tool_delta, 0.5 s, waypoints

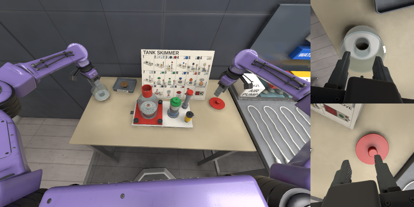R 374 484 434, -2 100 2, 82 0 57, 45. L -361 492 492, 1 100 0, 85 -1 -53, 44. Base. Head -3 54. Camera 1383, 0 81 59, 100 0 0

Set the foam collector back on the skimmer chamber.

R480526557499497514500 L500500501500500499500 B500500500 E500500
